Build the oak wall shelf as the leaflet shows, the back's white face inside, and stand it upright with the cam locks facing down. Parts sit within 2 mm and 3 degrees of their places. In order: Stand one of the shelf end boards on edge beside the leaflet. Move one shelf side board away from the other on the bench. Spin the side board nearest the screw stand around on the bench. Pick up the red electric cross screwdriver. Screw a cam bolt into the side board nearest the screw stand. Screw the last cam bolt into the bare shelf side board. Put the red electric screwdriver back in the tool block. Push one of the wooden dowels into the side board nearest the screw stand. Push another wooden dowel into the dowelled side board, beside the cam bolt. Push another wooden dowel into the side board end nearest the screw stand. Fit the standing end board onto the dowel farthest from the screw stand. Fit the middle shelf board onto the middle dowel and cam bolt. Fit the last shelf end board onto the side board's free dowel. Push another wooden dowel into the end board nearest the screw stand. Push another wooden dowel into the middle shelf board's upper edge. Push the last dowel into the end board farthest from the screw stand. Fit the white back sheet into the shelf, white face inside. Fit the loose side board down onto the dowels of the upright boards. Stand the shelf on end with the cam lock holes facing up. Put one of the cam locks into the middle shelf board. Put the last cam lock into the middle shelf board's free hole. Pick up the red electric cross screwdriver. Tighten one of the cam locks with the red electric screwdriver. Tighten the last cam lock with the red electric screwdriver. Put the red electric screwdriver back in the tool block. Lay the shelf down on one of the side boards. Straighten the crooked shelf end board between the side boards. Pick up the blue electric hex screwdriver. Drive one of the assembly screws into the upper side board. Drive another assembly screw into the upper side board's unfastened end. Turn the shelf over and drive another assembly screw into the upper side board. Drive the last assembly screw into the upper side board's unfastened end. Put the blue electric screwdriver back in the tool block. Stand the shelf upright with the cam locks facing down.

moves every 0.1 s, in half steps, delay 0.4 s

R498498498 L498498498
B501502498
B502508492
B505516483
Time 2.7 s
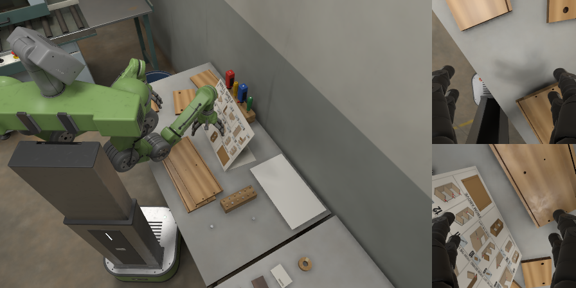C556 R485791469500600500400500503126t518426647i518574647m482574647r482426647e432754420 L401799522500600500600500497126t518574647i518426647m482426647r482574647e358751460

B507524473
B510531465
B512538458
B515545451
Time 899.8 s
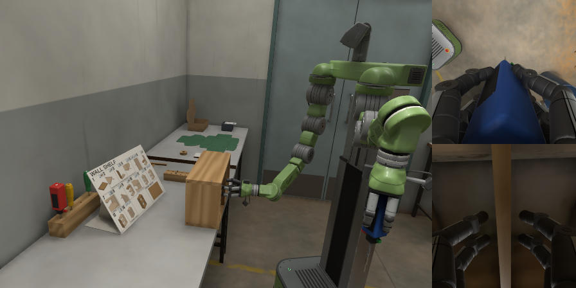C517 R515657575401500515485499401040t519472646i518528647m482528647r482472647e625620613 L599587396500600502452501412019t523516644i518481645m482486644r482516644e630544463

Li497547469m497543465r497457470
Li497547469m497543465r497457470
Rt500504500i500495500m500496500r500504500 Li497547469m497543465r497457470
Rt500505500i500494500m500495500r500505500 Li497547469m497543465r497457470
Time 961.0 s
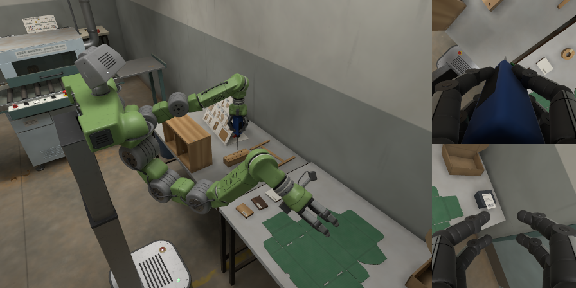C536 R572671374571557459506438422035t519475646i518526647m482525647r482475646e477691427 L523707560498600498599502484019t523516644i518481645m482486644r482516644e446664554

B519468500
B516474500
B512480501
B508487501
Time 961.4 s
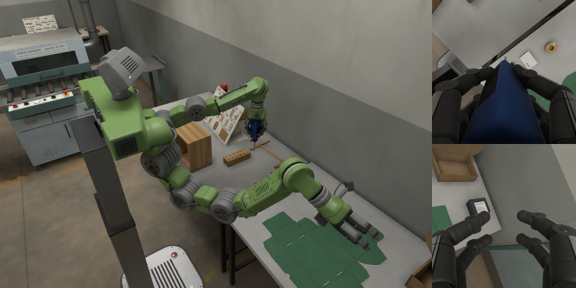C536 R593672364571558459506438422035t519475646i518526647m482525647r482475646e499691416 L543707549498600499599502484019t523516644i518481645m482486644r482516644e467664543

B504494500
hold
hold
hold
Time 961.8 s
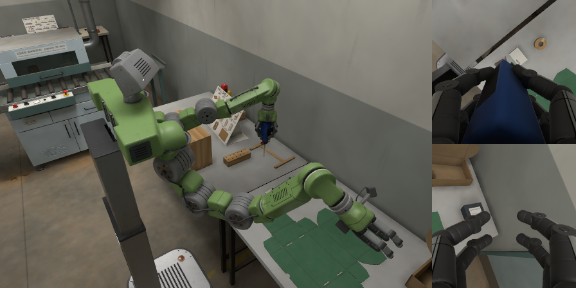C536 R604671358571558459506438422035t519475646i518526647m482525647r482475646e511691410 L554707544498600499599502484019t523516644i518481645m482486644r482516644e479664536

hold
Li499547468m499542467r499456469
Li499547468m499542467r499456469
Li499547468m499542467r499456469
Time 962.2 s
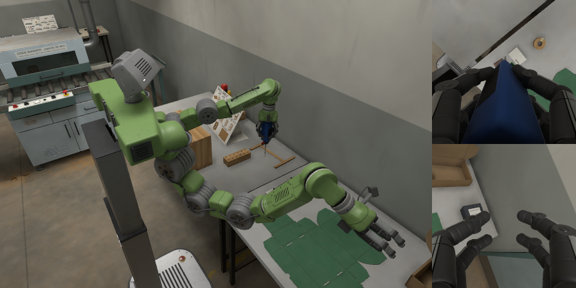C536 R604671358571557459506437422035t519475646i518526647m482525647r482475646e513691409 L554707544498600498599501484019t523516644i518481645m482486644r482516644e481664536

L492496502i499547468m499542467r499456469
Li499547468m499542467r499456469
Li499547468m499542467r499456469
L491510520500494500500i499547468m499542467r499456469
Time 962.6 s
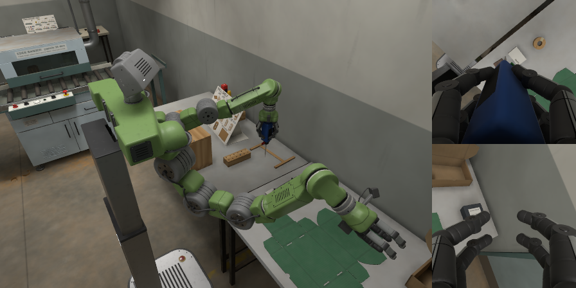C536 R605672358571558459506438422035t519475646i518526647m482525647r482475646e513691409 L555707543498600499599501484019t523516644i518481645m482486644r482516644e481664536

L488530546500484500500i499547468m499542467r499456469
L484540562498480500500i499547468m499542467r499456469
L484536564498480500500i499547468m499542467r499456469
L484532556500482500500i499547468m499542466r499456469
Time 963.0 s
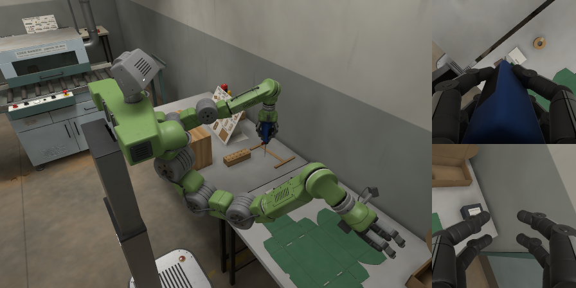C536 R604671358571557459506437422035t519475646i518526647m482525647r482475646e513691409 L554707544499600498599501485019t523516644i518481645m482486644r482516644e481665536

L482530549500484500500i499547468m499542466r499456469
L480528547500486500500i498547468m499542466r498456469
L480528549500486500500i498547468m499542466r498456469
L480530551500484500500i498547468m499542466r498456468
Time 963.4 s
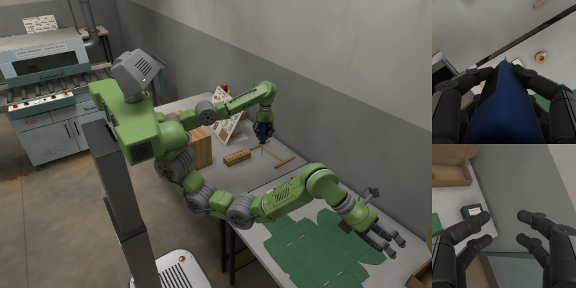C536 R604671358571557459506437422035t519475646i518526647m482525647r482475646e513691409 L552715556498600497600502499019t523516644i518481645m482486644r482516644e479670542

L480532553500484500500i498547468m498542466r498456468
L474540565500482500500i498547468m498542466r498456469
L467546579502476498500i498547468m498542466r498456469
L459554587502474498500i498547468m498542466r498456469
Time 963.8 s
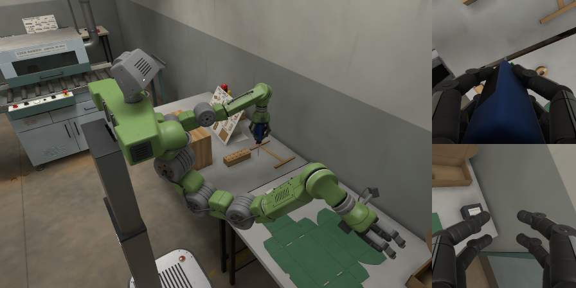C536 R604671358571557459506438422035t519475646i518526647m482525647r482475646e513691409 L549722567498600497599502510019t523516644i518481645m482486644r482516644e478675547

L457556589502474500500i498547468m498542466r498456469
L455556587500474500500i498547468m498542466r498456469
L453554584502474498500i498547468m498542466r498456469
L457550579502476498500i498547468m498542466r498456469
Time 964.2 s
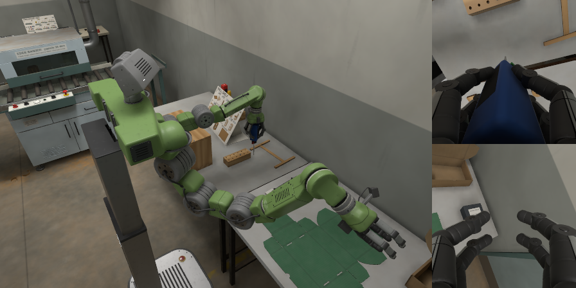C536 R604671358571557459506438422035t519475646i518526647m482525647r482475646e513691409 L544732582499600497597502526019t523516644i518481645m482486644r482516644e474682554

L466544569502480500500i498547468m498542466r498456469
L479528543502486500500i498547468m498542466r498456469
L489510516i498547469m498542466r498456469
Li498547469m498542466r498456469
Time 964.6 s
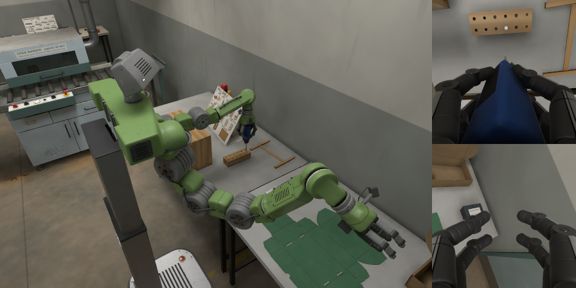C536 R604671358571557459506438422035t519475646i518526647m482525647r482475646e513691409 L535745600500600497590501544019t523516644i518481645m482486644r482516644e469689563

L498494498i498547468m498542466r498456469
Li498547468m498542466r498456469
Li498547468m498542466r498456469
Li498547468m498542466r498456469
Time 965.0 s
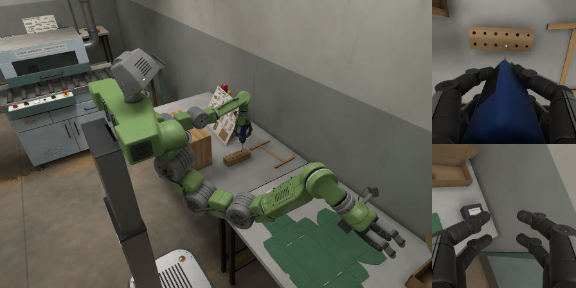C536 R604671358571557459506437422035t519475646i518526647m482525647r482475646e513691409 L532751608500600498586501551019t523516644i518481645m482486644r482516644e467692567

Li498547468m498543466r498456469
L496496498i498547468m498543466r498456469
L498496496i498547469m498543466r498456469
Li498547468m498543465r498456468
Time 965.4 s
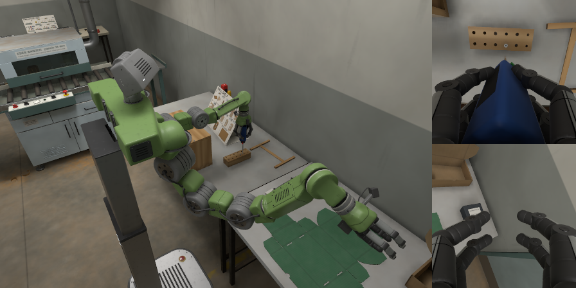C536 R604671358571557459506438422035t519475646i518526647m482525647r482475646e513691409 L532751608500600498586501551019t523516644i518481645m482486644r482516644e467692567

Li498547468m498543465r498456469
Li498547468m498543465r498456469
Li498547468m498543465r498456469
L494496504t496469482i498547468m498543465r498456469
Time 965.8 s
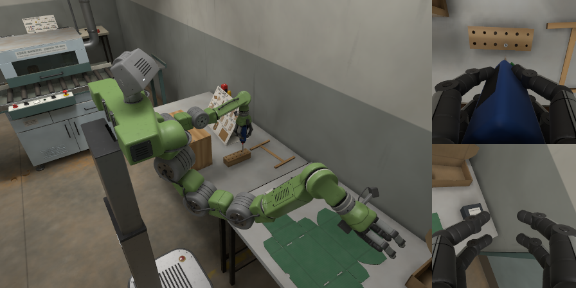C536 R604671358571557459506438422035t519475646i518526647m482525647r482475646e513691409 L532751608500600498586501551019t523516644i518481645m482486644r482516644e467692567

L490502510i498547468m498543465r498456469
L487508516i498547468m498543465r498456469
L485510520i498547468m498543465r498456469
L485508522i498547468m498543465r498456469
L485510520i498547468m498543465r498456469
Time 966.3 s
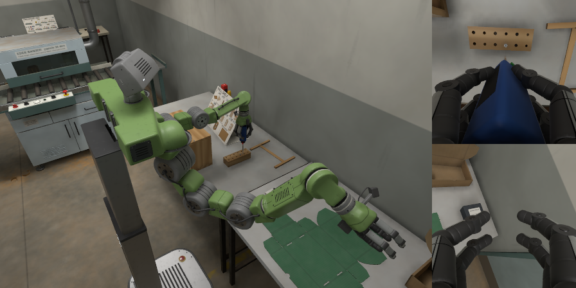C536 R604671358571557459506438422035t519475646i518526647m482525647r482475646e513691409 L532751608500600498586501551019t523516644i518481645m482486644r482516644e467691567

L487506518i498547468m498543465r498456469
L490502510500500500500i498547469m498543465r498456469
Li498547469m498543465r498456469
Li498547469m498543465r498456469
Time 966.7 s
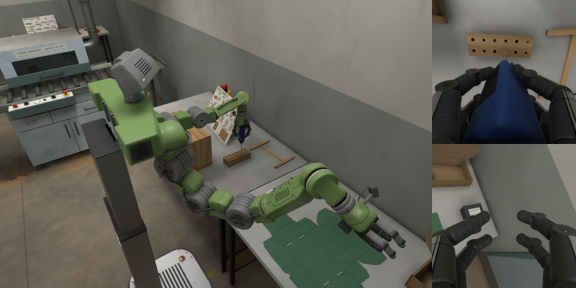C536 R604671358571557459506438422035t519475646i518526647m482525647r482475646e513691409 L530754613500600498586501551019t523516644i518481645m482486644r482516644e466692569

Li498547469m498543465r498456469
Li498547469m498543465r498456469
L496500500498500500500i498547469m498543465r498456469
L496502498i498547469m498543465r498456469
L496504498i498547469m498543465r498456469
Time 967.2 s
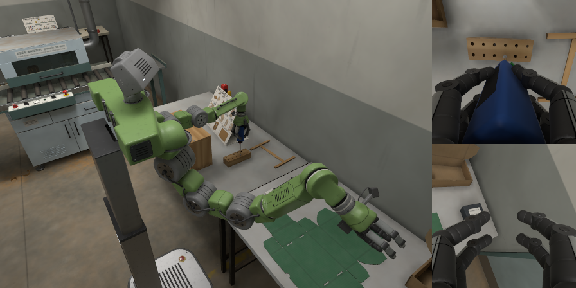C536 R604671358571557459506438422035t519475646i518526647m482525647r482475646e513691409 L529755614500600498586502551019t523516644i518481645m482486644r482516644e466692571

L496504500i497547469m498543465r498456469
L496504500i497547469m498543465r497456469
L496504500i497547469m498543465r497456469
Li497547469m498543465r497456469
Li497547469m498543465r497456469
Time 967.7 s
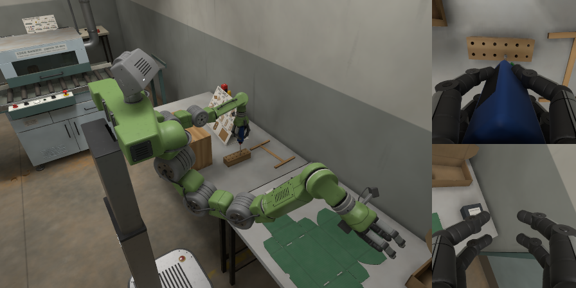C536 R604671358571557459506438422035t519475646i518526647m482525647r482475646e513691409 L529756614499600497586502551019t523516644i518481645m482486644r482516644e466691571

Li497547469m498543465r497456469
Li497547469m498543465r497456469
Li497547469m498543465r497456469
Li497547469m498543465r497456469
